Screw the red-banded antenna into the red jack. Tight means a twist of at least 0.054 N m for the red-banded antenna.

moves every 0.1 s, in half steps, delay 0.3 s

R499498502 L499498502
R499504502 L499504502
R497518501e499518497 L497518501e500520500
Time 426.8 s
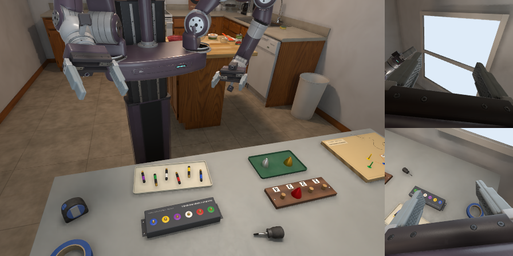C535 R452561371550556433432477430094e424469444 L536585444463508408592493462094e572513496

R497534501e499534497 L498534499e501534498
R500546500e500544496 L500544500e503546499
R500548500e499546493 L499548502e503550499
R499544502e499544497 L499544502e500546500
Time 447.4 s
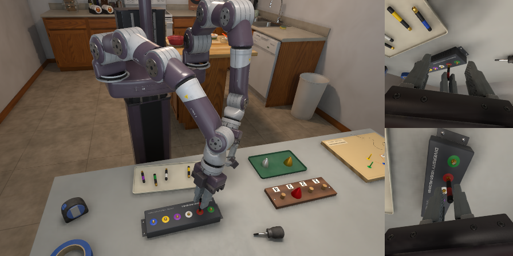C535 R511651362480597483565501424020e483555411 L530642400473583452585496447064e538526446

R501524503520498475500
R499520502520492475500
R497512501515454485500
R499502502505414496500
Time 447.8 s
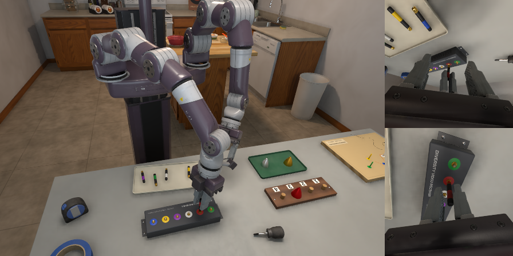C535 R511654362488599490565501424020e480555409 L530642400473583452585496447064e538526446

R501498503500398500500
R501496503499394502500
R499498502499394502500
R496498503500394500500
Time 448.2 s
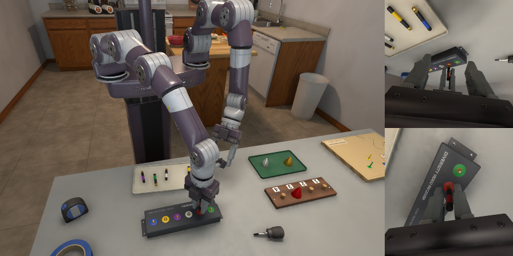C535 R511657362500600500587500451020e476557405 L530642400473583452585496447064e538526446

R496498503500394500500
R499498502497394501500
R499498502497394501500
R499498502499394502500
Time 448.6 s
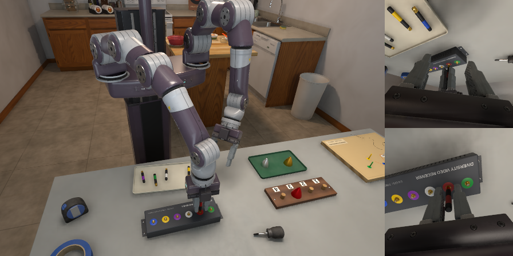C535 R512657362500600500596500530020e476557405 L530642400473583452585496447064e538526446

R497498501499396502500
R497498501497396501500
R498498504497394501500
R498498504499394502500
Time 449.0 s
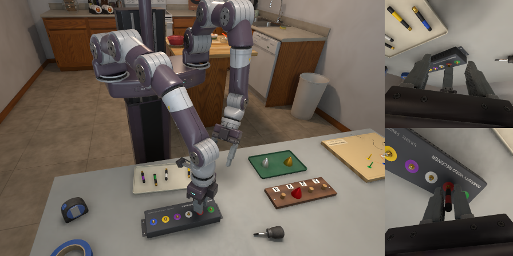C535 R512657362500600500544500590020e476557405 L530642400473583452585496447064e538526446

R499498502499394502500
R499498502497394501500
R499498502497394501500
R499496502499396502500
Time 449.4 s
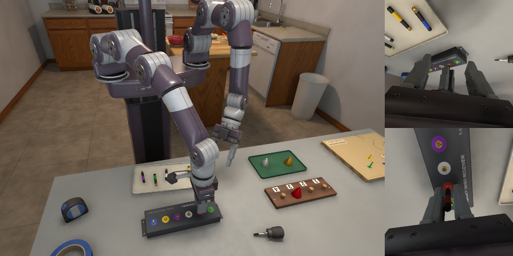C535 R511657362500600500465500594020e476557405 L530642400473583452585496447064e538526446

R497498501499396502500
R497498501500394500500
R499498502500394500500
R499498502497402501500
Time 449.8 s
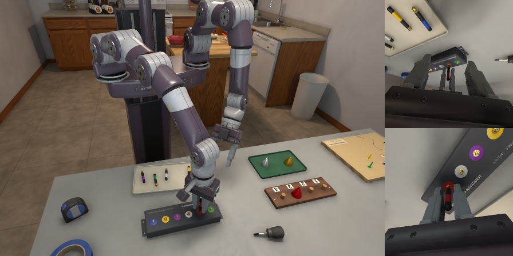C535 R512657362500600500408500539020e477557405 L530642400473583452585496447064e538526446

R498498504498440499500
R499498502500480500500
hold
R497498501
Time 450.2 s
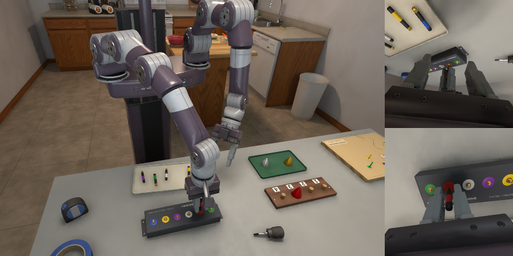C535 R512657362500600500408500461020e476557405 L530642400473583452585496447064e538526446

R496498503500500500492
R497498501
hold
hold
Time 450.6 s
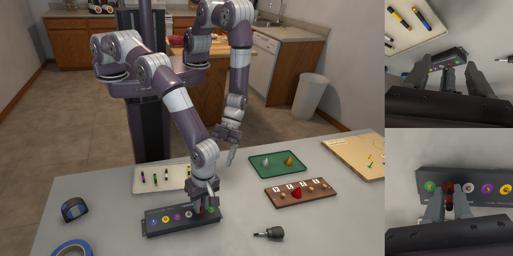C535 R512657362500600500412500453020e476557405 L530642400473583452585496447064e538526446

hold
R497498501500500500487
hold
hold
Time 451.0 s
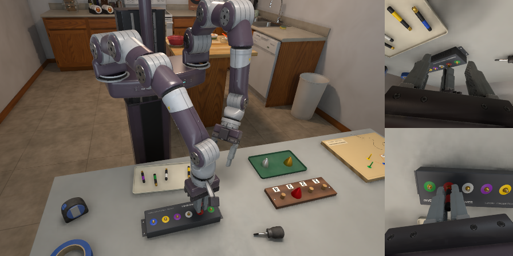C535 R511657362500600500412500453012e476557405 L530642400473583452585496447064e538526446

hold
R497498501501526498500
R497498501501570498500
R497498501501598498500
